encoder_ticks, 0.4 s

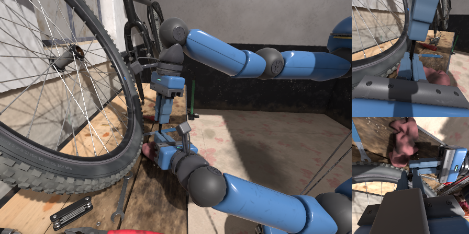R joints -22 85 26 4 -102 165, 735 58 142, 13 11 -99, -61 79 1, 14. L joints 5 35 78 77 -67 107, 738 73 85, 51 -86 -3, -85 -50 -17, 7. Torso joints 411. Camera 680 560 373, 3 -91 -41, -100 -4 3
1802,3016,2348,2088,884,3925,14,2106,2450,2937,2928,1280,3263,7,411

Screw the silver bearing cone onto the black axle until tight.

1803,3019,2341,2091,889,3848,29,2106,2450,2937,2926,1278,3261,0,411
